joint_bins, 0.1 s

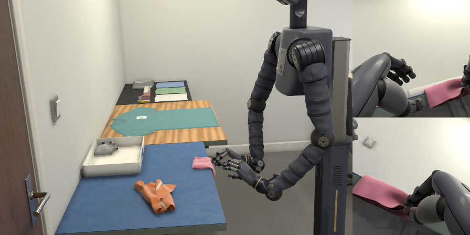R joints 20 15 -108 50 -85 -99 150, 413 -88 -9, 94 17 -29, 30 1 95, 0, tips 14 38 125, 20 49 125, 4 49 126, -13 47 122, -28 49 109. L joints -14 3 -15 56 -15 74 21, 364 62 12, 78 -59 -22, -28 -1 -96, 40, tips 15 -19 124, 21 -75 126, 4 -74 125, -13 -75 122, -27 -77 109. Torso joints 822. Base. Camera 556 1844 748, 2 -97 -26, -100 0 -6

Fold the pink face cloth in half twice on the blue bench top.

128 128 128 128 128 128 128 0 127 114 132 129 140 130 128 137 129 128 133 128 128 135 128 128 128 128 128 128 128 128 107 128 128 128 128 128 128 128 128 128 128 128 128 128 128 128 128 128 128 128
